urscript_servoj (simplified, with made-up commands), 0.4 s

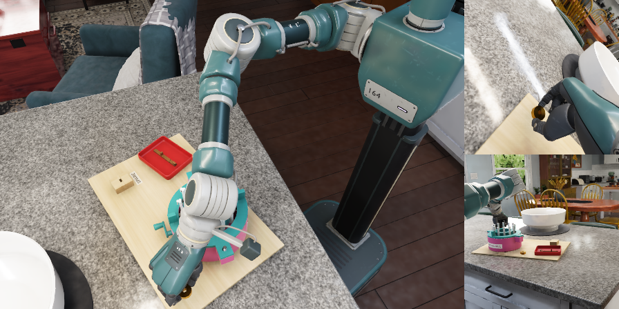R joints 100 10 -117 64 -99 49 -128, 709 34 56, -4 -5 -100, 98 19 -4, 10, tips 15 30 124, 15 67 125, 6 43 71, -10 40 63, -21 38 55. Torso joints 717. Base. Camera 785 281 721, -41 -52 -75, -78 62 -1
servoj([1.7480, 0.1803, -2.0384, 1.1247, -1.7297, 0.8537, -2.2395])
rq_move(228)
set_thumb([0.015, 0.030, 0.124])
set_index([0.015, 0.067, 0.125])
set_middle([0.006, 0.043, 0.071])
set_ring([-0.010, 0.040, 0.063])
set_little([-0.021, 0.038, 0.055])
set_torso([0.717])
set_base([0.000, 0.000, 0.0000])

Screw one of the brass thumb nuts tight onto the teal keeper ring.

servoj([1.8975, 0.3611, -1.9740, 1.4676, -1.6783, 0.8755, -2.3823])
rq_move(255)
set_thumb([0.015, 0.038, 0.122])
set_index([0.016, 0.060, 0.123])
